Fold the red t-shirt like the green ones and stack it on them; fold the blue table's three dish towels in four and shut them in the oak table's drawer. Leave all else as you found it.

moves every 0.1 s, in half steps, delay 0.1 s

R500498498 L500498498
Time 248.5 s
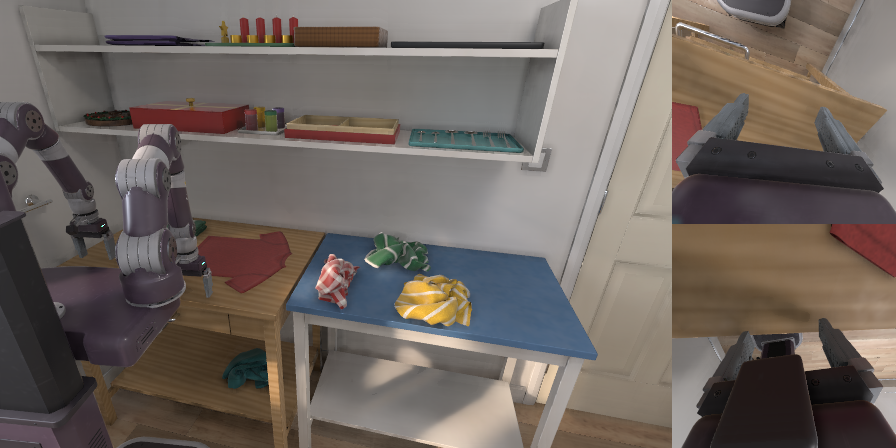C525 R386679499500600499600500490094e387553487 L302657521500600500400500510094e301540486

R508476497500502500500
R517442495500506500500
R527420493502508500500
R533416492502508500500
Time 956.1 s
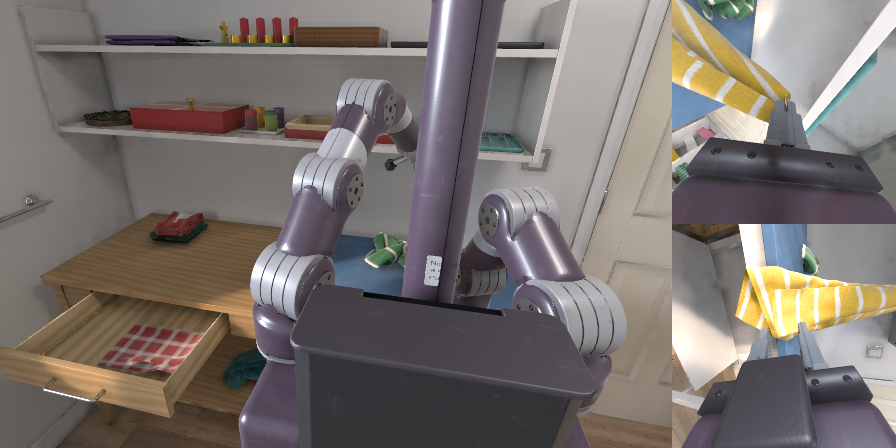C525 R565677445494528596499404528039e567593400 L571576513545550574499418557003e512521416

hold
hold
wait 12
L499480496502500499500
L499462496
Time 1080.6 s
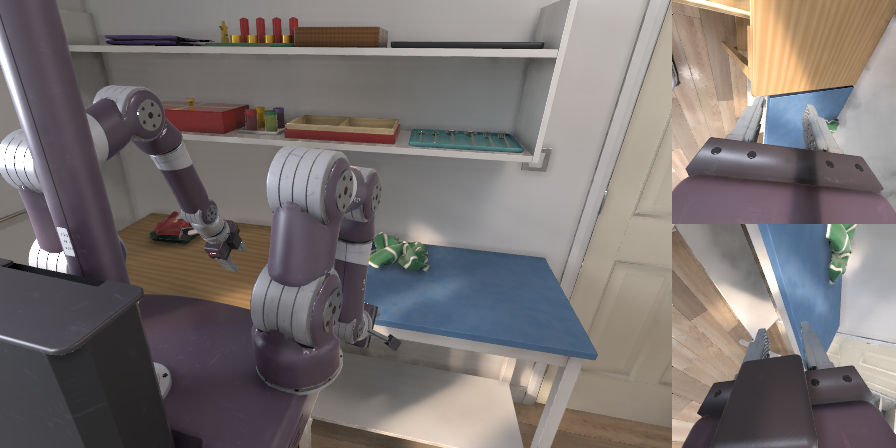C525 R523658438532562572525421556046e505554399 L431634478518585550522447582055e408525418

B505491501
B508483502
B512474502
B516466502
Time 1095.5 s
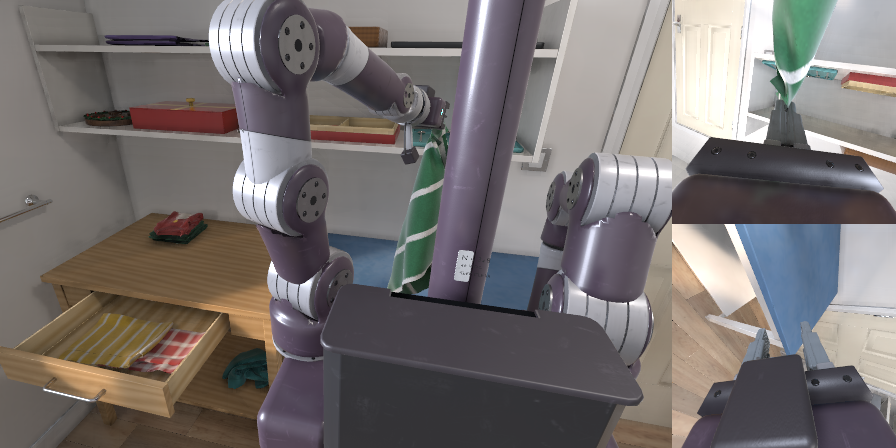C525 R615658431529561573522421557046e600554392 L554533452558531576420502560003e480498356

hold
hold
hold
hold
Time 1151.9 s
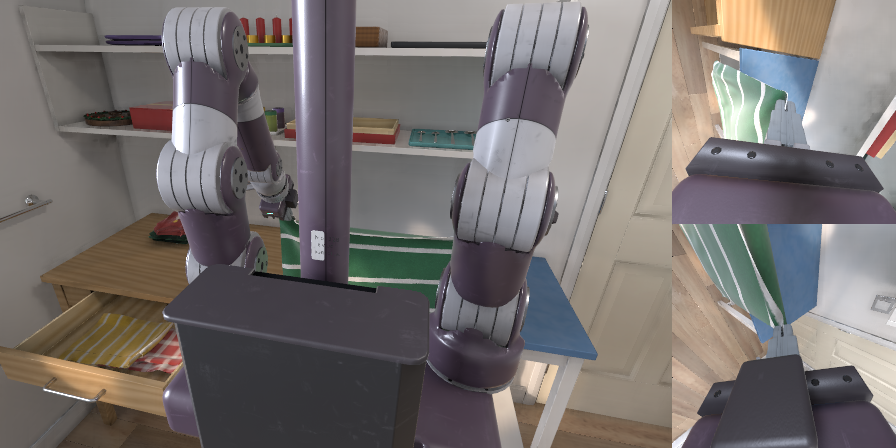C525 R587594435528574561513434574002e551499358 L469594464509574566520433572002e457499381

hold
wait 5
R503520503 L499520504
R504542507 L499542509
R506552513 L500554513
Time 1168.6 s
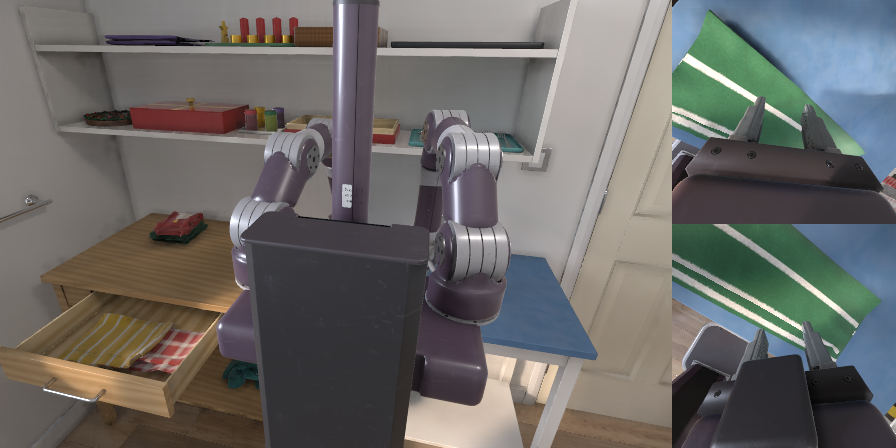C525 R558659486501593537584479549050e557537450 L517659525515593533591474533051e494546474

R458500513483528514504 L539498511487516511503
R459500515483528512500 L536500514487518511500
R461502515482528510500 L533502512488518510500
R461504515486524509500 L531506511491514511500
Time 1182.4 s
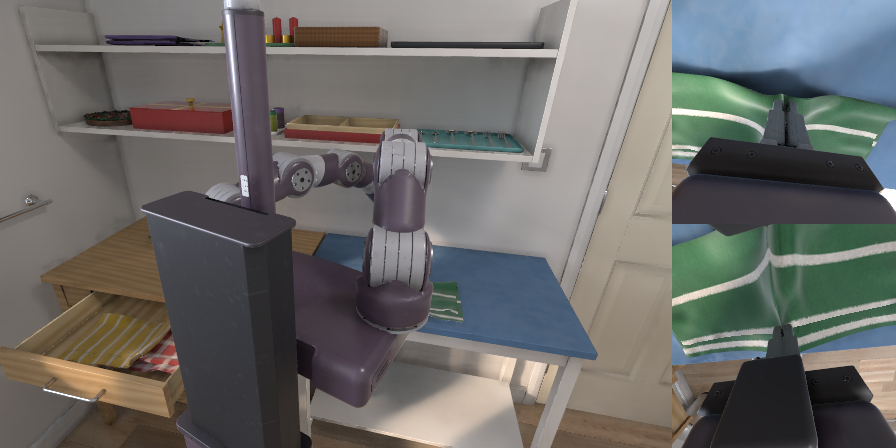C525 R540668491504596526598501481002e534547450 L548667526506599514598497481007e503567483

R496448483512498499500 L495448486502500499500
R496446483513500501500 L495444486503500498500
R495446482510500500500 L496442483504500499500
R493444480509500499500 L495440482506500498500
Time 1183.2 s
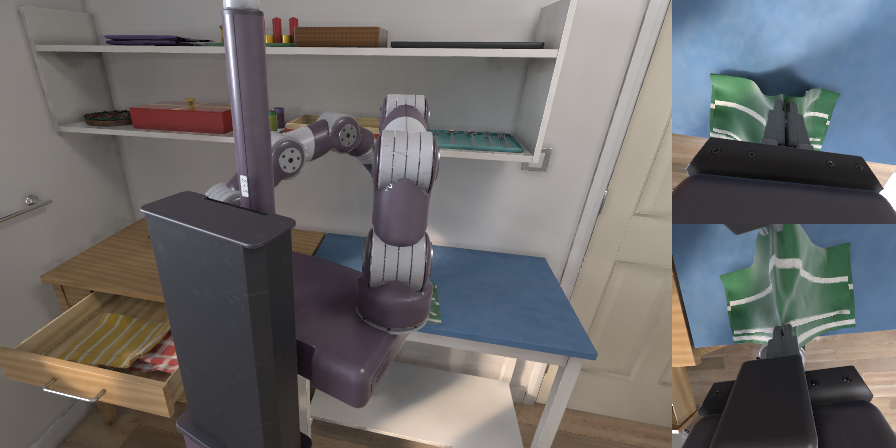C525 R538642483505590543598503482002e531528430 L546641519509597522598495481007e499543475

R493436480509500499500e481500379 L495436482506500498500
R495438482509500499500e481504379 L496436483506500498500e484452477
R494440477 L495446482
R492446486503500500500 L499450488504500499500
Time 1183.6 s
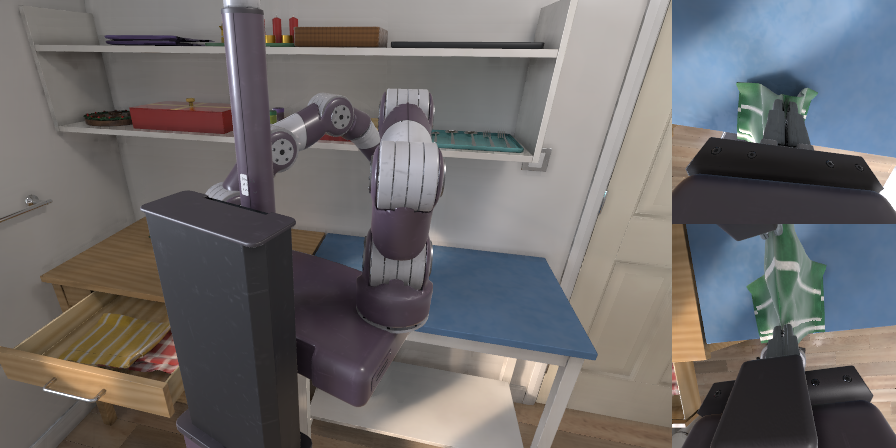C525 R537629480506587549598503482002e528524412 L545628515511596526598494481007e495532469

R495464493503500500500 L495466493
R497466495 L498466497503500498500
R497472492502500499500 L498470494
R496474491504500499500 L497474492
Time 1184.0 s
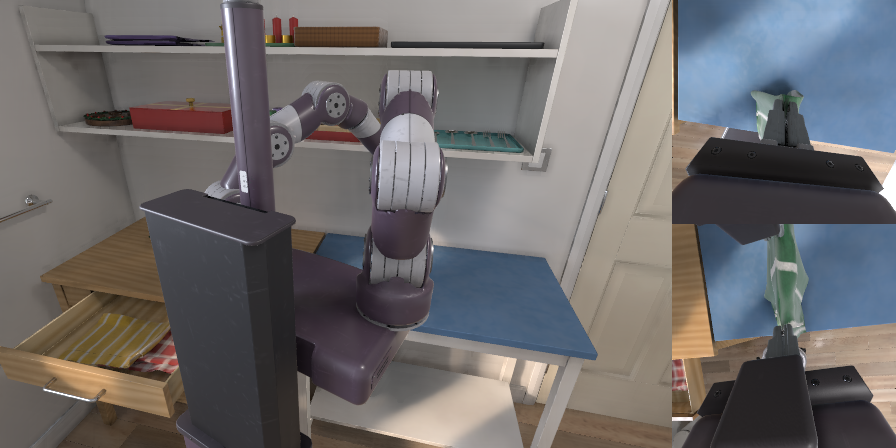C525 R536621478506587550598503482002e527517406 L545620513512595528598494480007e493525466

R496476491504500499500 L498474494503498500500
R497476492503500500500 L498476494
R498476494503500500500 L499476496502500499500
R498484494 L499482498
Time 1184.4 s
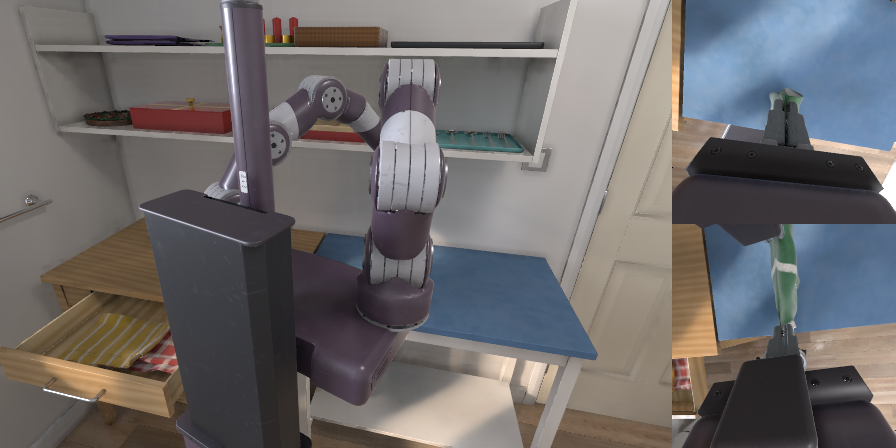C525 R536616476506585552598503482002e527513404 L545615511511595530598494481007e491522464

R498492497 L497492500502500499500
hold
hold
hold
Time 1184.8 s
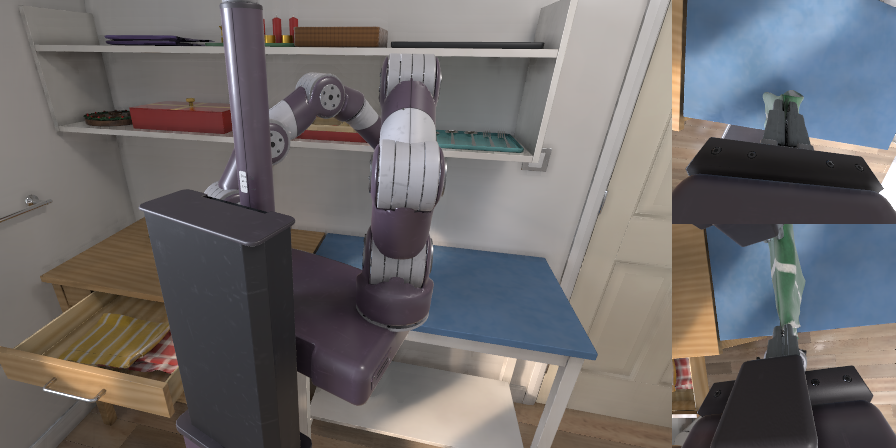C525 R536615476506585552598504482002e527511403 L545614511512595530598494481007e490521463

L499498498
hold
hold
hold
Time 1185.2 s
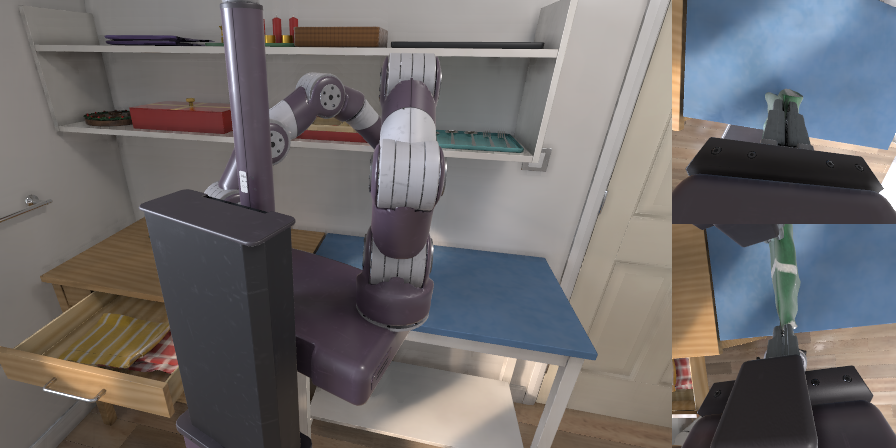C525 R536615476506585553598504482002e527510403 L545614511512595530598494481007e490521463

hold
hold
hold
hold
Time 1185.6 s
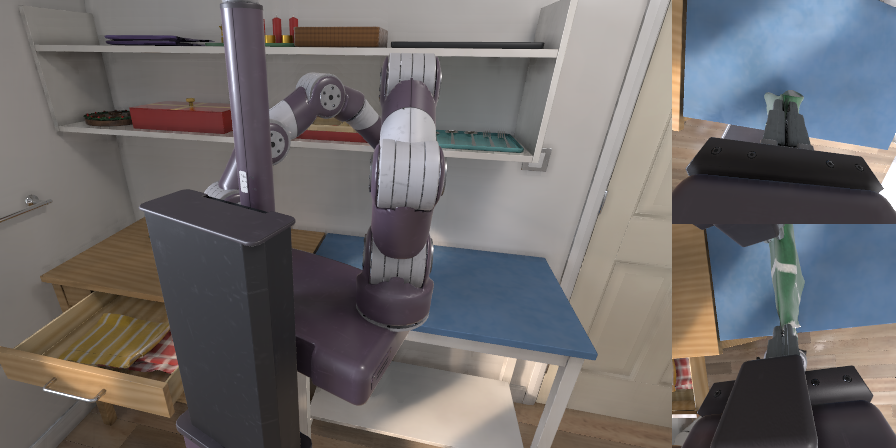C525 R536615476506585553598504482002e527510403 L545614511512595530598494481007e490521463

hold
hold
hold
hold
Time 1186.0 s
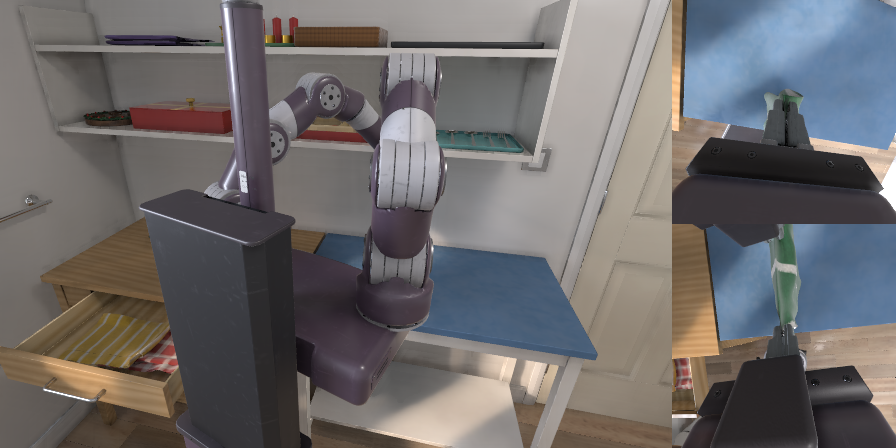C525 R536615476506585553598504482002e527510403 L545614511512595530598494481007e490521463

hold
hold
hold
hold
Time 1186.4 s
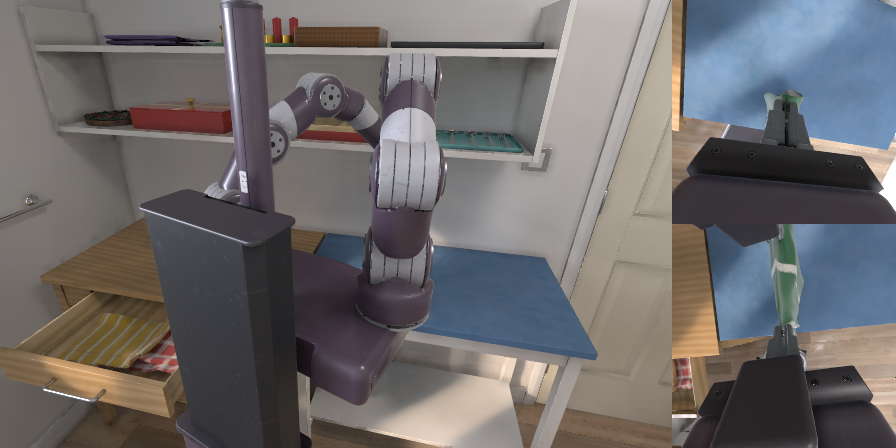C525 R536615476506585553598504482002e527510403 L545614511512595530598494481007e490521463

B497501500
B489503501
B476505502
B463508503
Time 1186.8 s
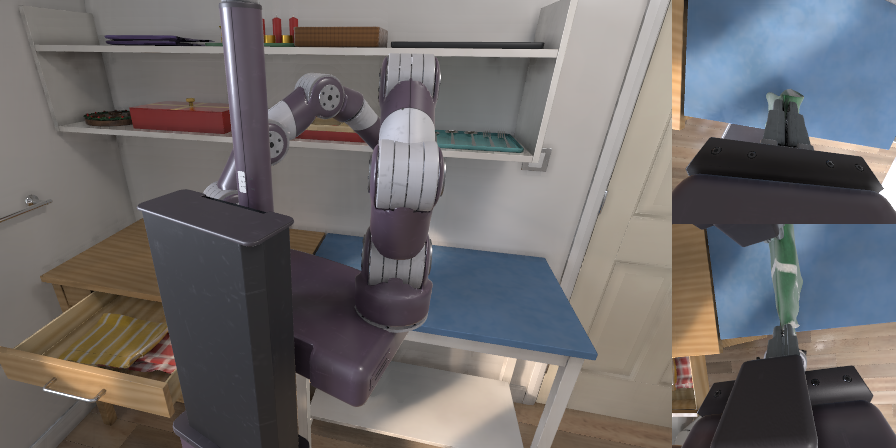C525 R535615475506585552598504482002e525510402 L543614510511595530598494481007e488520462

B453511504
B446512505
B441513505
B440513505
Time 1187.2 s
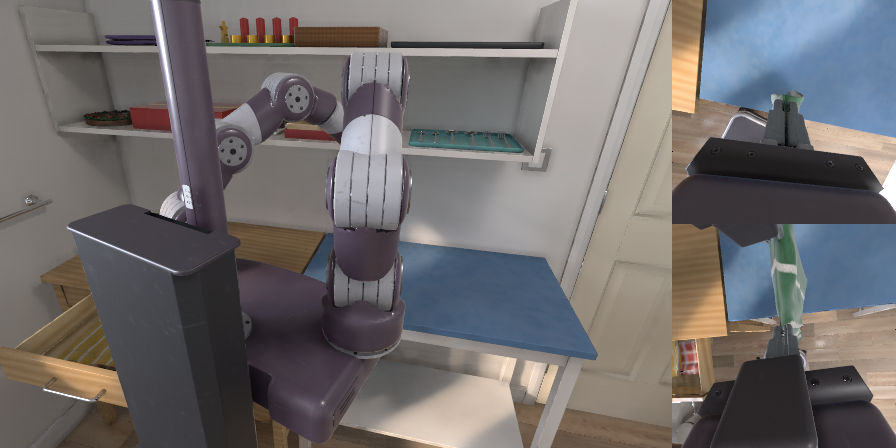C525 R518614458506585553599503484002e512510387 L525613494512595530598494482007e474520447

B442513505
B447512505
B455510504
B467507503
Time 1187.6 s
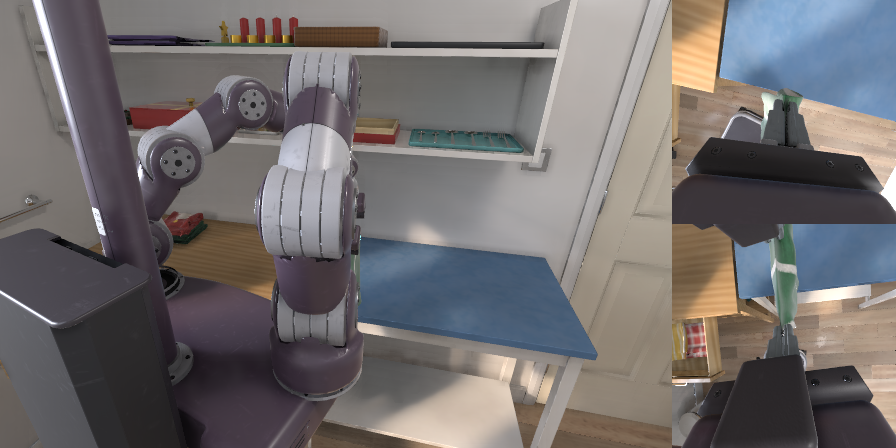C525 R500615441505585553599503485002e495510371 L507614477511595531598494484007e456521429

B480504502
B492502501
B498505500
B498512500
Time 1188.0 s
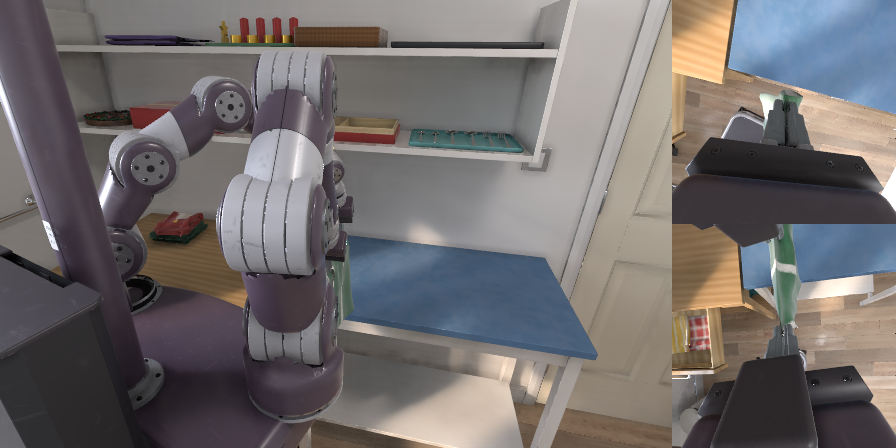C525 R494615436505585553599503486002e488511363 L502613471511595531599494484007e449521422

B496519500
B493526501
B491533501
B489540501
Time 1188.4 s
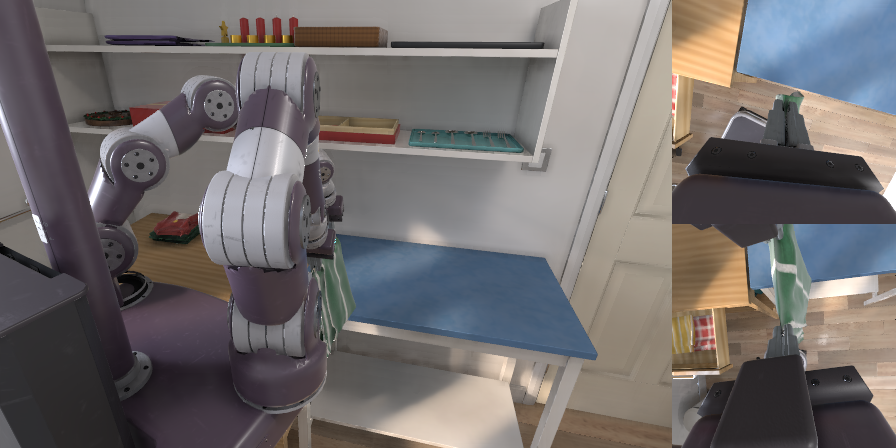C525 R486615439504585553599504486002e480510365 L493614474511595531599494484007e441520424

B488546501
B487551502
B486556502
B484560502
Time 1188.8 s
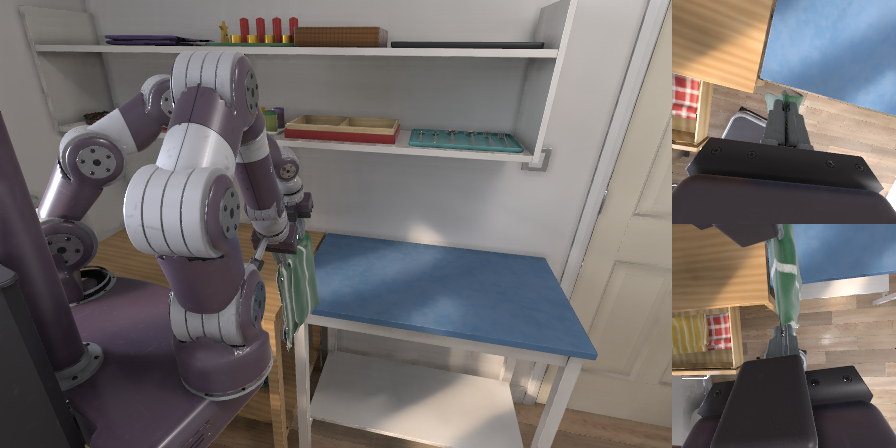C525 R465615444504585553599504486002e461510370 L472614480510595531599494485007e422521429

B483563502
B482566502
B482569502
B482569502
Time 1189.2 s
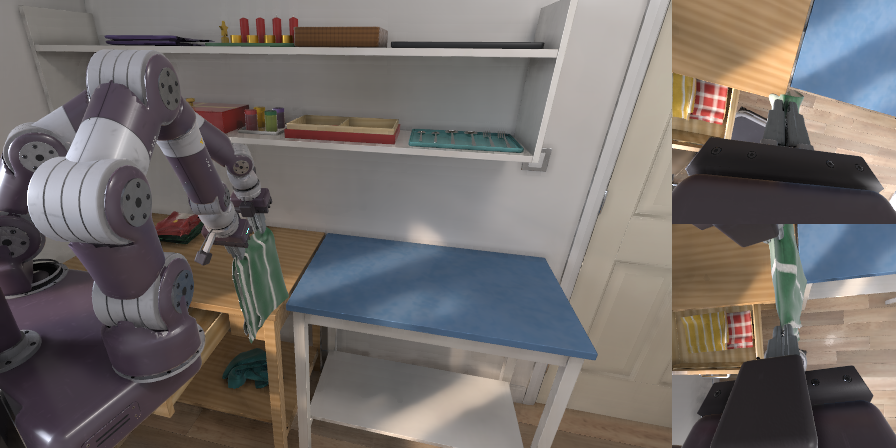C525 R436615451504585553599504487002e434510377 L443614487510595531599494485007e394520435

B481570502
B481569502
B482568502
B483566502
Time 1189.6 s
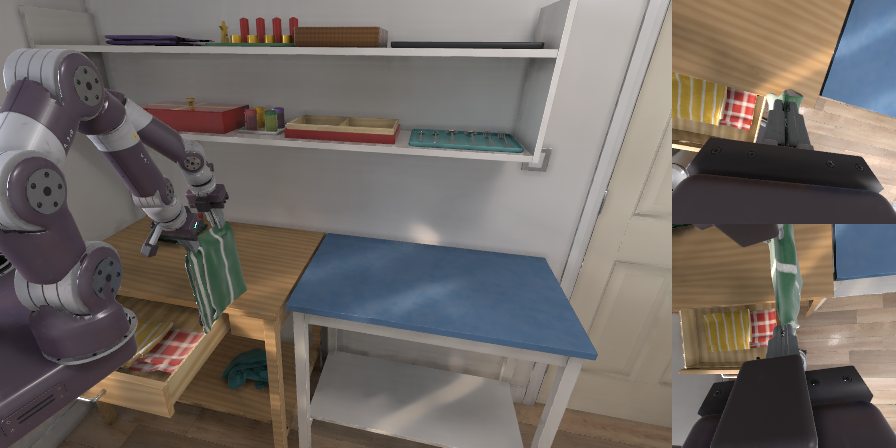C525 R405615459504585553599503487002e403510385 L412614494510595531599494486007e363521443

B483563502
B484560502
B485556502
B487550502
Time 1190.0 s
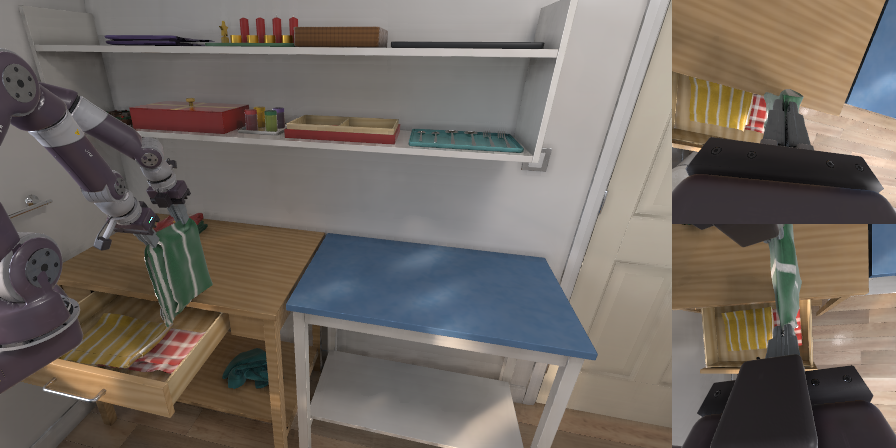C525 R377615466504585553599503488002e375510392 L383614501510595531599494487007e335521449

B488545501
B490539501
B491533501
B493526501
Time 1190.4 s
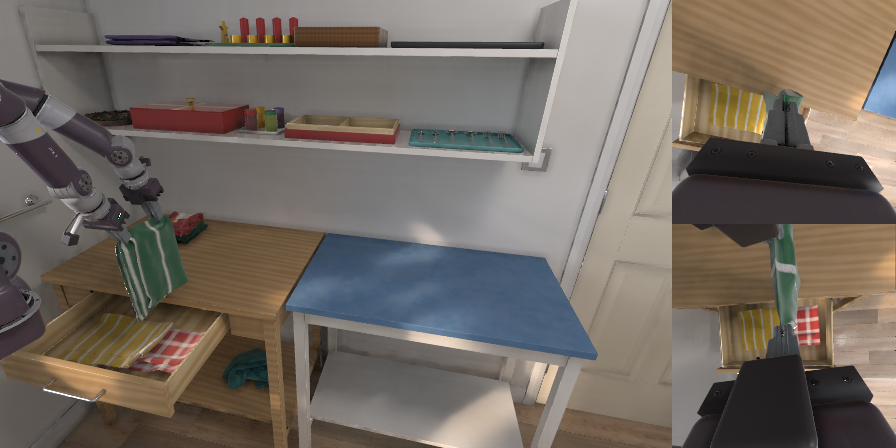C525 R358615470503585553599503488002e355510396 L364614506510595531599493487007e315521454

B495519501
B497511500
hold
hold
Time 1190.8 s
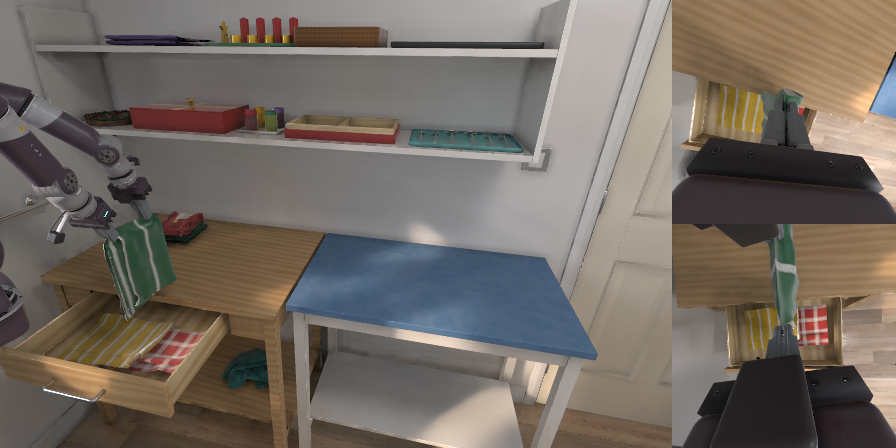C525 R350615472503585553599503488002e346510398 L356614507510595531599493487007e306521456

hold
hold
hold
hold
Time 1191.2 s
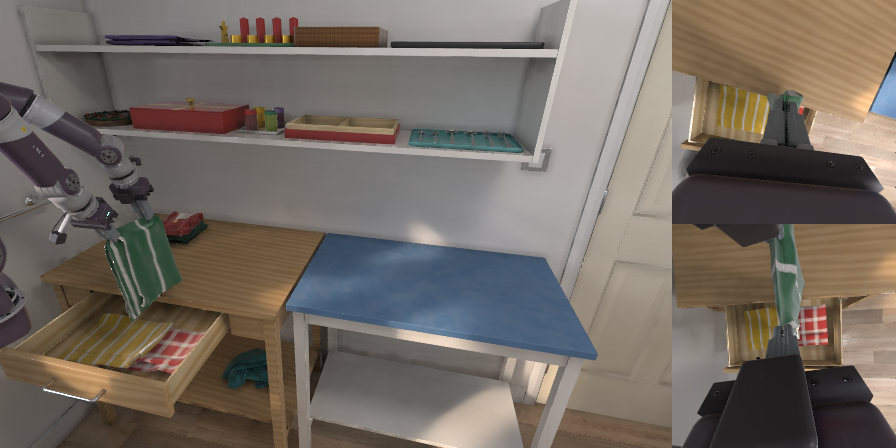C525 R351615472503585553599504488002e346510398 L357614507510595531599494487007e306521456

R497498499
hold
hold
hold
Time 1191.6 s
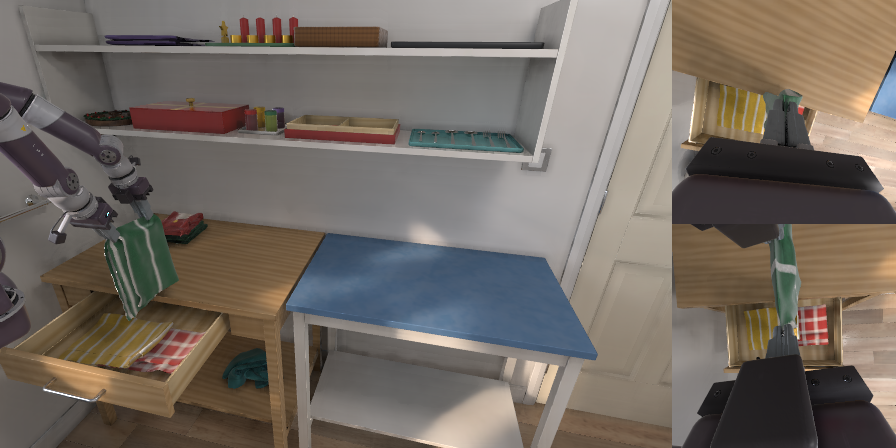C525 R351615472503585553599504489002e346510399 L357614507510595531599494487007e306521456

hold
hold
hold
hold
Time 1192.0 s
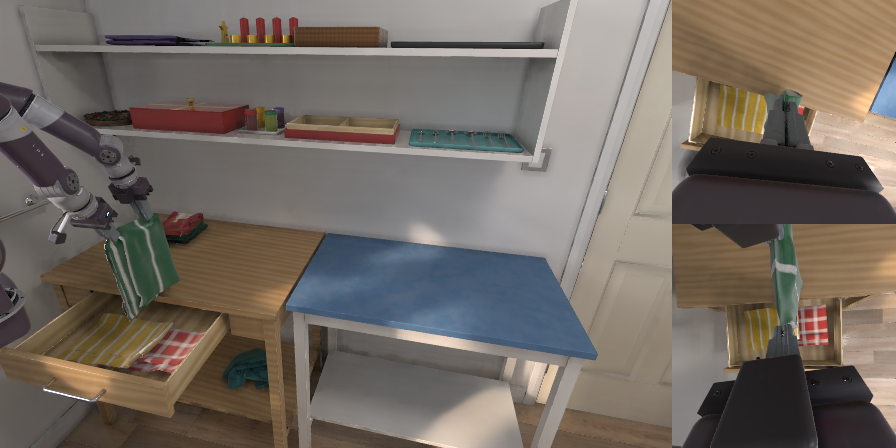C525 R351615472503585553599504488002e346510399 L357614507510595531599494487007e306521456

hold
hold
hold
hold
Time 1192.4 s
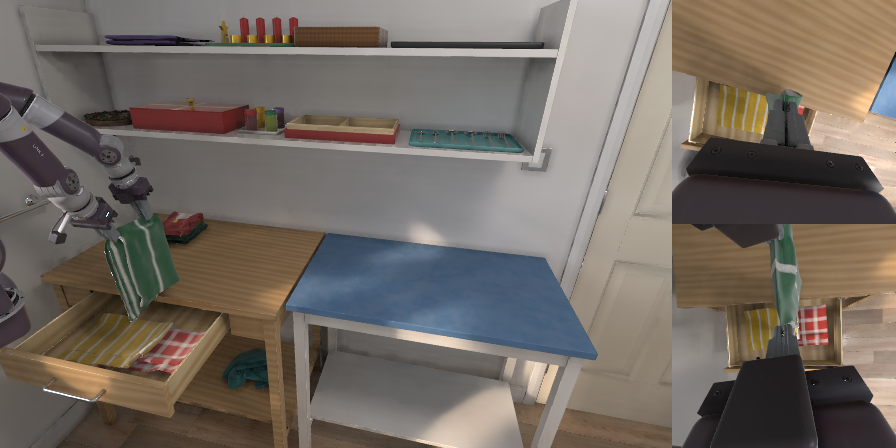C525 R351615472503585553599504488002e346510399 L357614507510595531599494487007e306521456

hold
hold
hold
hold
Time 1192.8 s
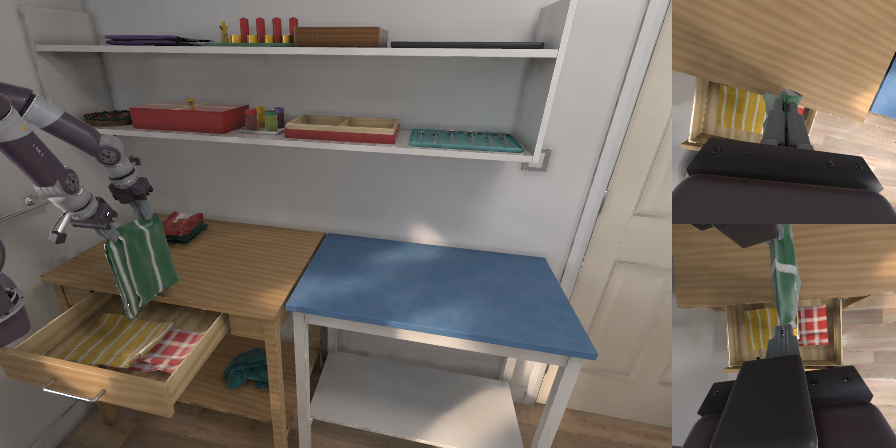C525 R351615472503585553599504488002e346510399 L357614507510595531599494487007e306521456

hold
hold
hold
hold
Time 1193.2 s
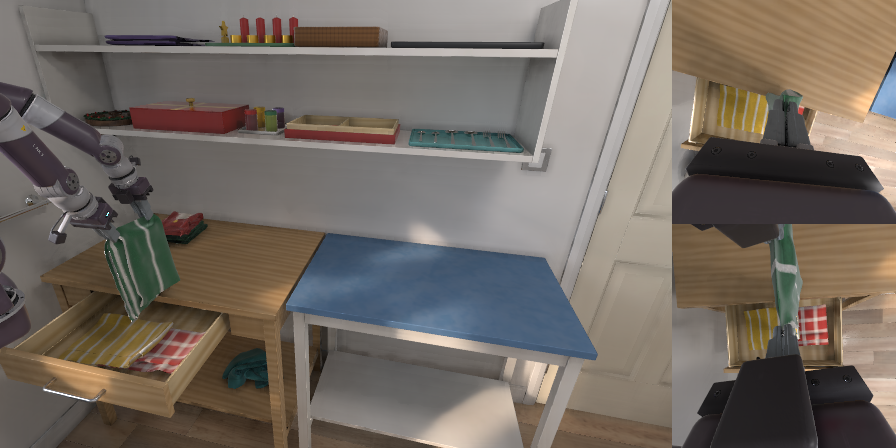C525 R351615472503585553599504488002e346510399 L357614507510595531599494487007e306521456

hold
hold
hold
hold
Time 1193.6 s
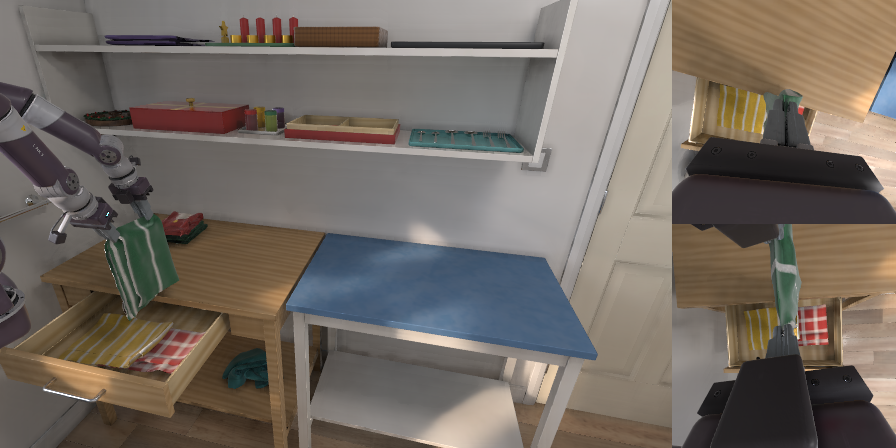C525 R351615472503585553599504488002e346510399 L357614507510595531599494487007e306521456

hold
hold
hold
hold
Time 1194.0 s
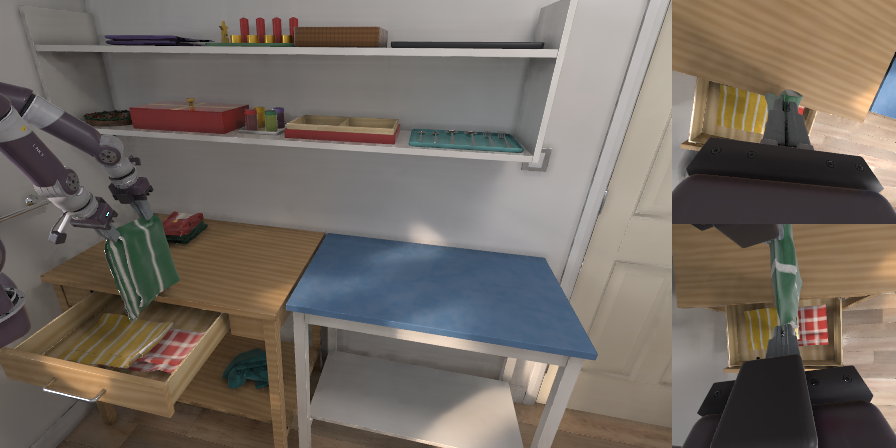C525 R351615472503585553599504488002e346510399 L357614507510595531599494487007e306521456

hold
hold
hold
hold
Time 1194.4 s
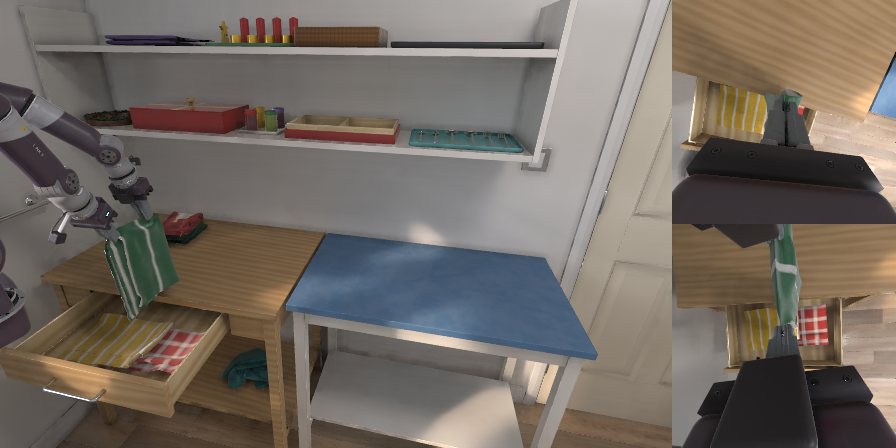C525 R351615472503585553599504488002e346510399 L357614507510595531599494487007e306521456

hold
R476498487495502503500 L481500488498502501500
R456500478490504503500 L465500477494504501500
R444500473489504502500e481448561 L455500471494506501500e476478491
R434502472488506500500 L446502472493506504500
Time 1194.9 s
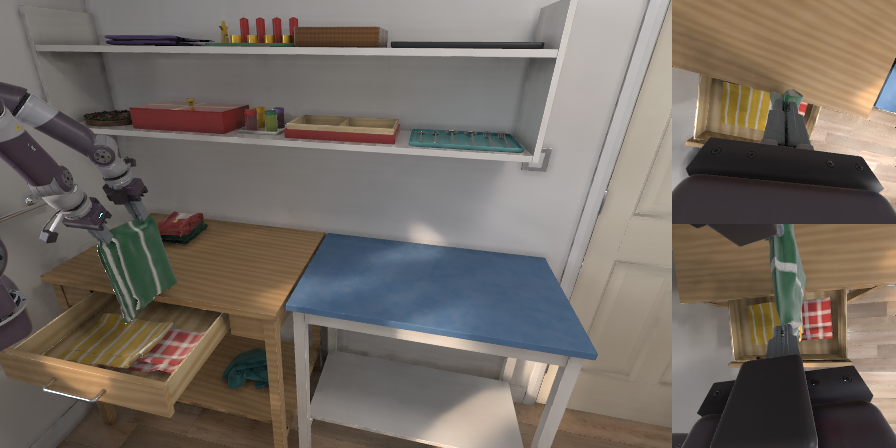C525 R346615469501587549599506487002e345511396 L353614504510595528599494485007e303519455

R428514478486508497500 L443504479490506503500
R428526478481510493500 L443512483490506503500
R429518480481508495500 L446508488493506504500
R429520487484504500500 L444514492493504504500
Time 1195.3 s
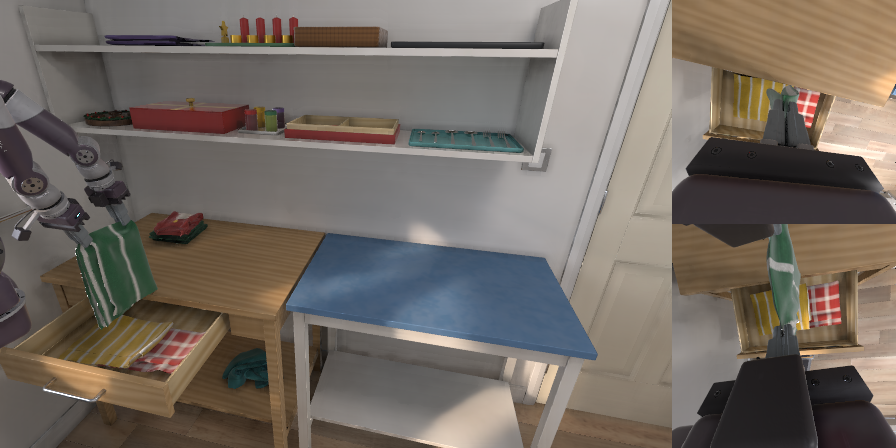C525 R334616466504591541598503482002e340501410 L341616500509597523598495481007e298514454

R430526496486502504500 L443522499493502504500
R439534504489500505500 L442532505493500504500
R444542508489498505500 L444540508495500503500
R447544509489500502500 L447544509495500503500
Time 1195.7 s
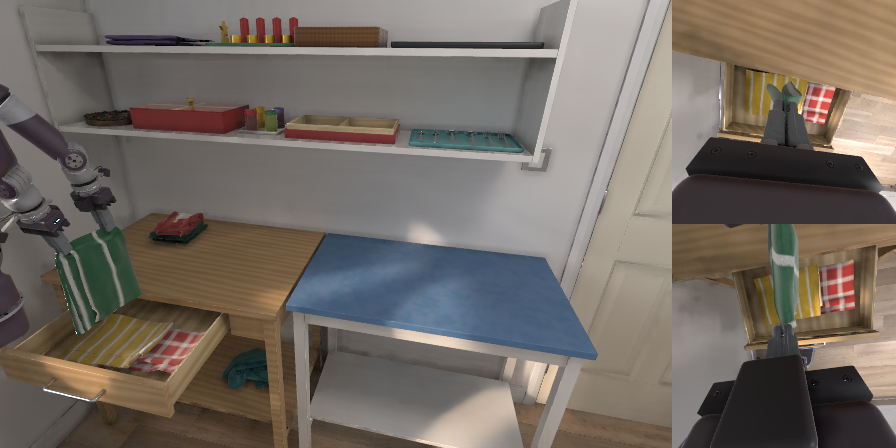C525 R322622465504594532598502480002e331505416 L330621500507598518598497480007e294514456

R453544508491500501500 L451544509494500501500
R459544506494500501500 L456544505
R464542506497500502500 L463540504
R466540506 L467540504501500502500
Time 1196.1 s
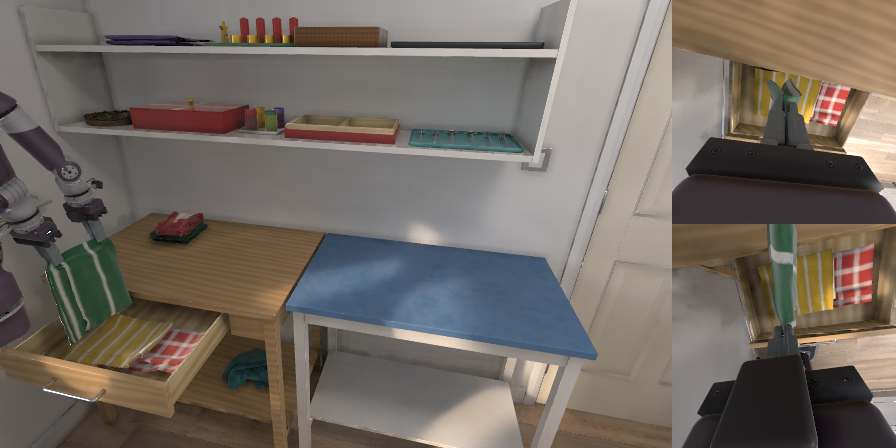C525 R310633467504597525598502480002e323513425 L319632503506599514598497480007e292518463

R471540506 L470540504
R479540504498500501500 L477540505
R485540502 L485540502
R496540498 L499538498
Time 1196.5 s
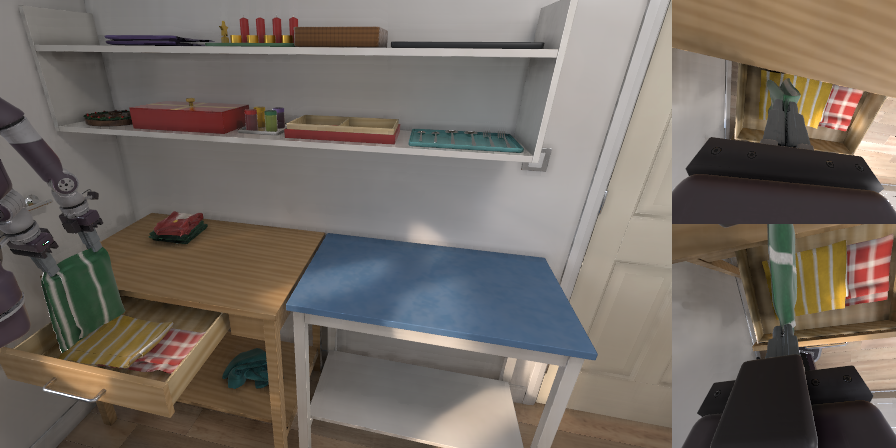C525 R305642469503597524598502480002e316520431 L313641504506599514598497480007e292523468

R509538495500500500500 L509538495500500500500
R517538494 L516538492
R524538493 L521536492
R525536492498500501500 L524534493
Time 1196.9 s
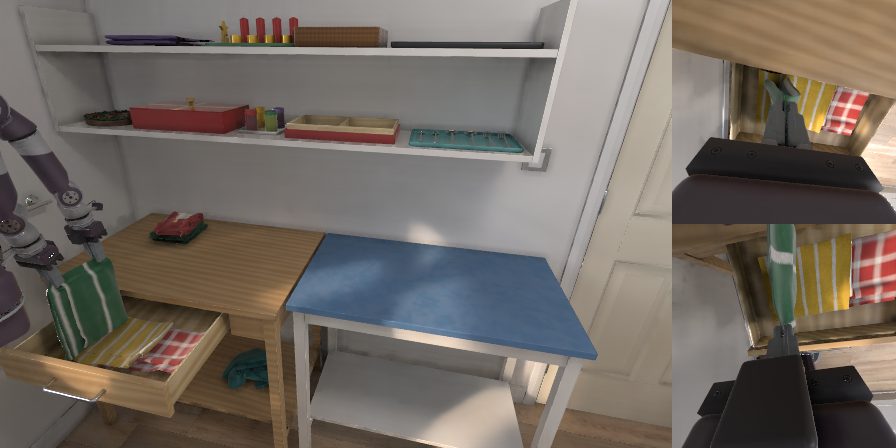C525 R306651468503597524598502480002e314527435 L315650503505599514598497480007e295529472

R527534491e512528516 L525534492
R531532490 L529534490
R533532489 L533532489
R537532487 L535532488
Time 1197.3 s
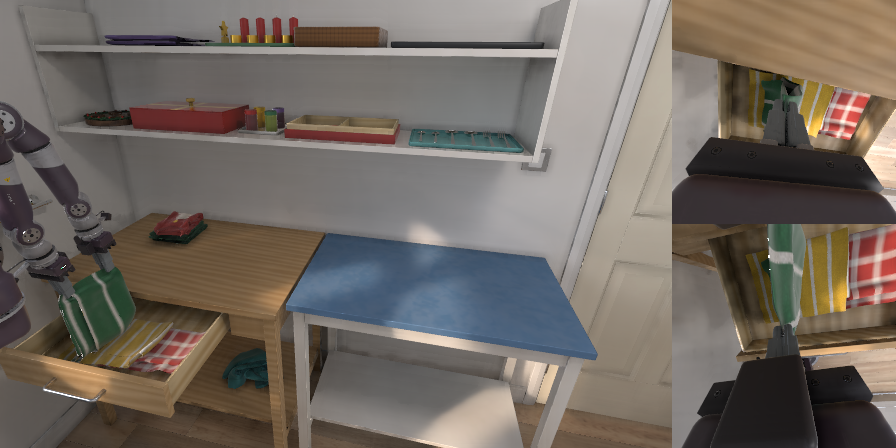C525 R312659467503597523598502480002e317534438 L321658502505599514598497480007e300537473

R538532486 L538532489
R539532488499500498500 L539530488
R539532488 L539530488
R539530488 L539532488
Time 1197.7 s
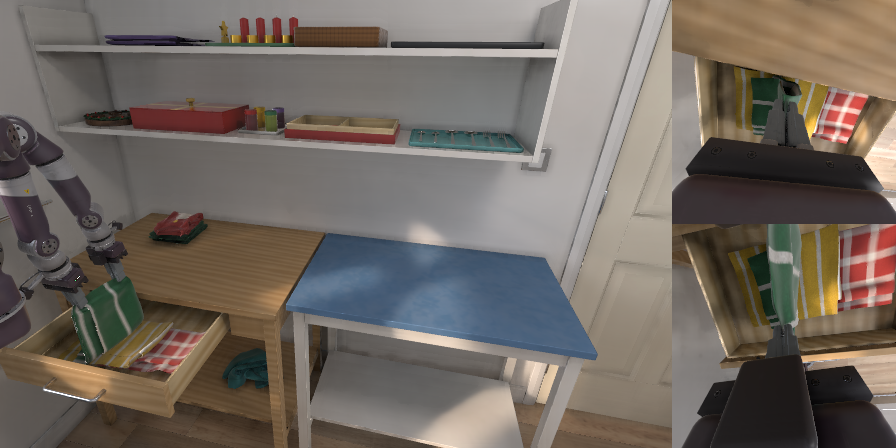C525 R321666465503597523598502481002e323541438 L329665500505599514598498480007e306544472

R541530487 L539532488
R540532489 L538532489
R539534488 L538532489
R539534488 L538532489
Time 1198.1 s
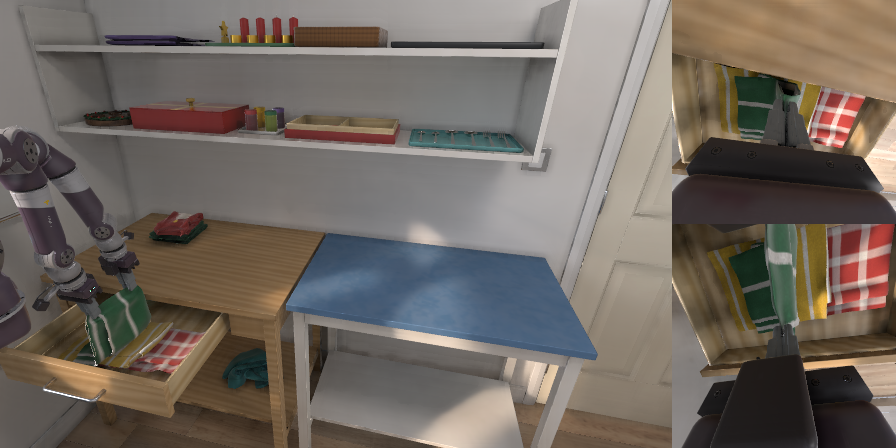C525 R329674463503597522598502481002e329547439 L338673498505599513598498480007e312552471

R539534488 L538534489
R539534488499502498500 L539534488
R539534488 L539534488
R540532489500500500500 L540532489
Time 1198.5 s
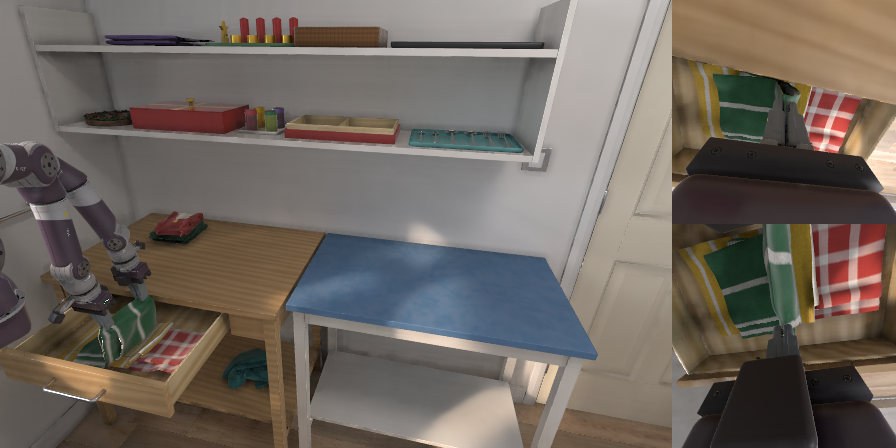C525 R338682461503598522598501480002e336555440 L346680496505599513598498480007e318561469

R541532487 L539532488500500500500
R541530487 L539530488
R540528489 L538528489
R539528488499500498500 L538526489
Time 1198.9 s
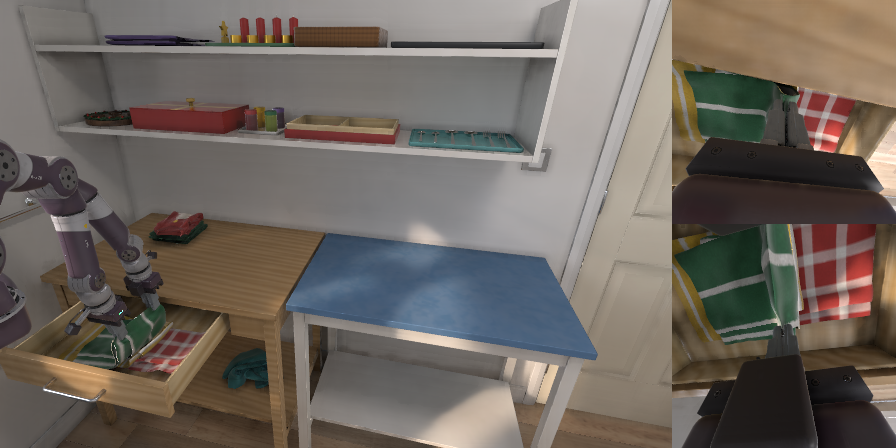C525 R347689458502598522598502480002e344562442 L355688494505599513598498480007e323570466

R539526488 L539524488
R540524489499500498500 L538524489
R540522489 L538522489
R540520489 L538522489
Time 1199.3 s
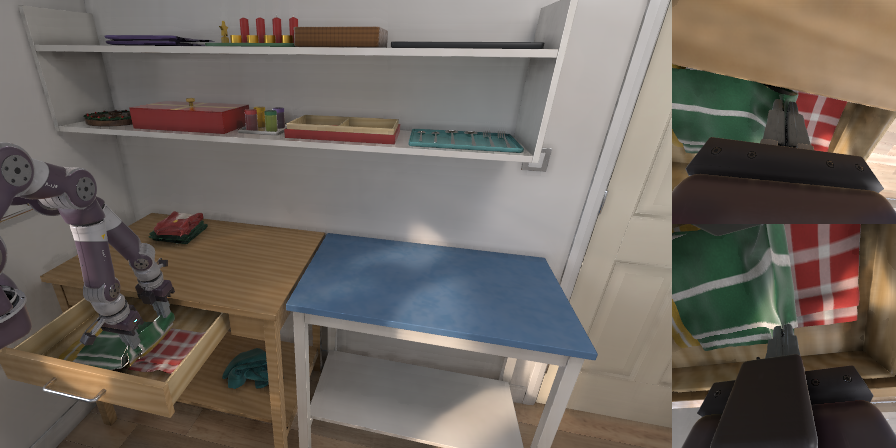C525 R355695456502598521598502480002e353568442 L364694492505599513598498480007e326579463

R539520488 L538520489
R539520488 L540520489
R538518489 L539518490
R524510493e519512486 L524510493
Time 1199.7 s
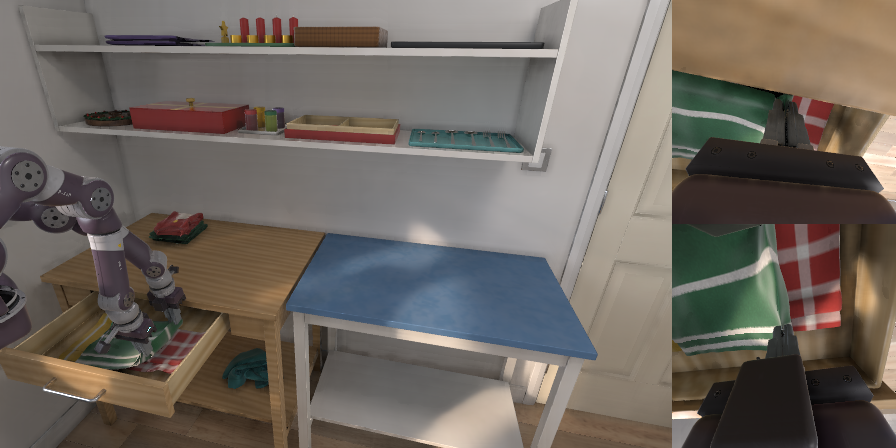C525 R363699454502598521598502480002e361573441 L372698490505599513598498480007e328589460

R507502496
hold
hold
hold
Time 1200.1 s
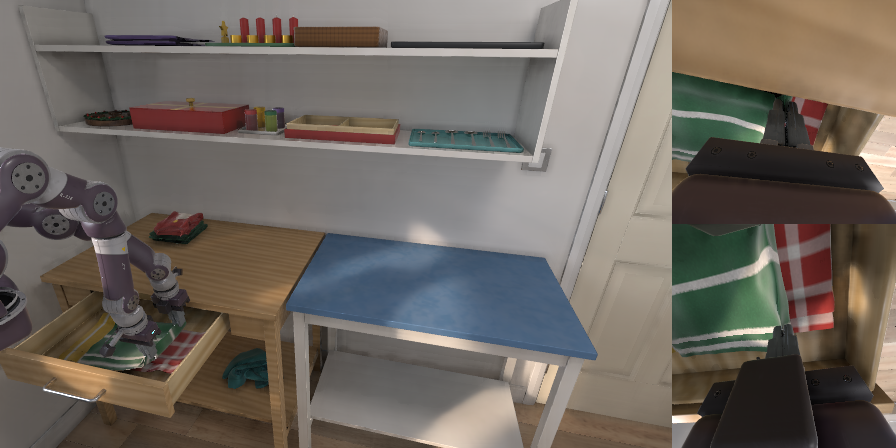C525 R366700454503598521598502480002e364574439 L375699489505599513598498480007e329593459

hold
hold
R498498501
hold
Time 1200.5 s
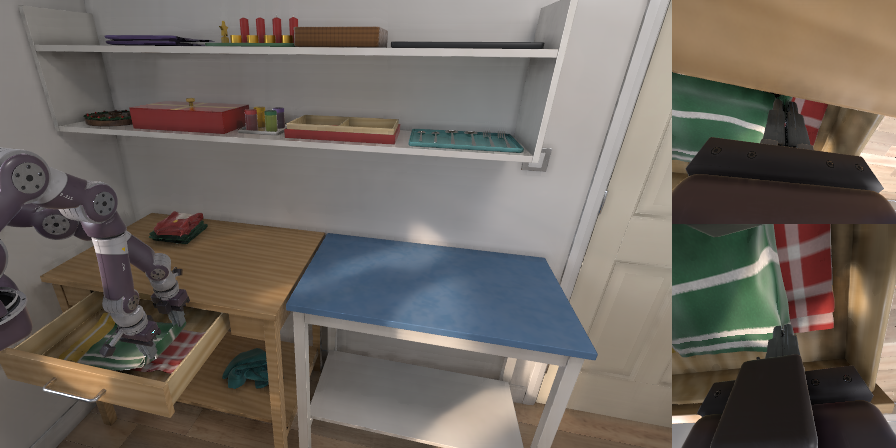C525 R366701454503598521598502480002e364574439 L375699489505599513598498480007e329593459

hold
hold
R503496498500500500514 L503498498500500500503
R507496496500500500518 L507498496500500500513
R507496496 L508496498
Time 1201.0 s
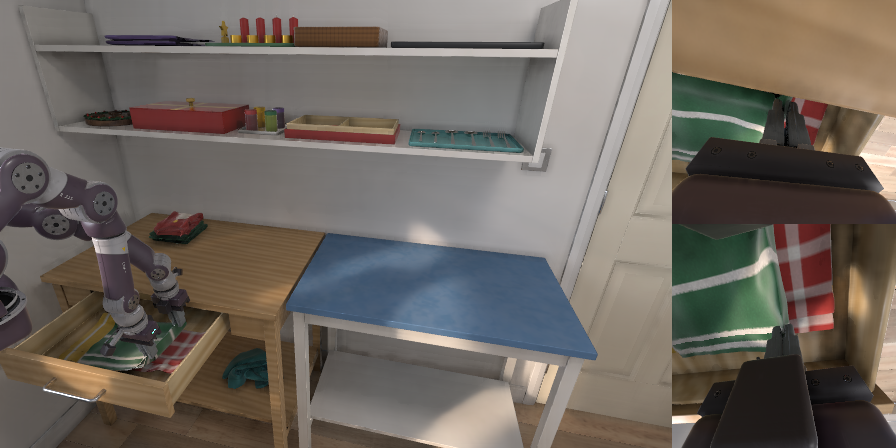C525 R367700454503598521598502480017e364574439 L375699489505599513598498480010e329594459

R507496496499500498510 L508496498500500500511
R508496498 L505496497
R506494499 L505492497
R505480497 L505480497
